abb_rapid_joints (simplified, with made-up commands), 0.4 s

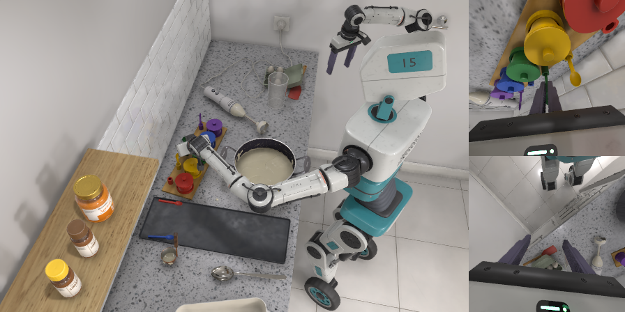R joints 147 45 -110 105 129 -100 75, 372 -215 1194, 7 -2 -100, 32 95 0, 85. L joints 72 59 -62 69 90 -55 -19, 685 416 995, 65 -26 -72, 37 93 0, 6. Torso joints 365. Base. Camera -235 1132 2320, 42 -47 -77, -75 -66 -1
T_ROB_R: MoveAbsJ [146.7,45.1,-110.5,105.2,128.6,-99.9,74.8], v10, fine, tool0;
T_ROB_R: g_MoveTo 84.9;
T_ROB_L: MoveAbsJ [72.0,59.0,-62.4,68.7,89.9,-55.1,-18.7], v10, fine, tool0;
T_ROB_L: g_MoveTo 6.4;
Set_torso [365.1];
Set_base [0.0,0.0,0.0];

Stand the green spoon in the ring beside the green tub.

T_ROB_R: MoveAbsJ [146.7,45.0,-110.5,105.3,128.5,-99.9,74.9], v10, fine, tool0;
T_ROB_L: MoveAbsJ [72.3,60.2,-64.5,69.5,92.0,-52.8,-19.1], v30, fine, tool0;
T_ROB_L: g_MoveTo 0.0;
Set_base [-0.1,0.0,0.0];
